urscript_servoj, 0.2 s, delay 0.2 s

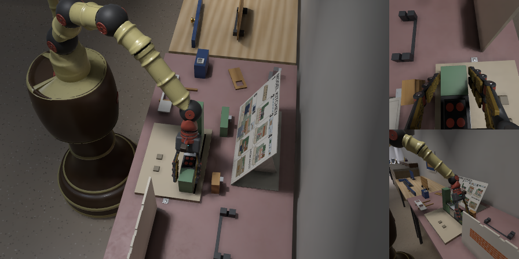R joints 37 33 31 70 -42 40 -85, 542 -533 92, -9 -47 -88, -98 19 0, 68. Torso joints 219. Base. Camera 596 -1389 1511, -1 61 -79, 100 -1 -2
servoj([0.6442, 0.5779, 0.5359, 1.2298, -0.7320, 0.7011, -1.4782])
rq_move(124)
set_torso([0.219])
set_base([0.000, 0.000, 0.0000])

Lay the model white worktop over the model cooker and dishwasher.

servoj([0.6133, 0.5037, 0.5221, 1.2799, -0.6957, 0.7456, -1.4912])
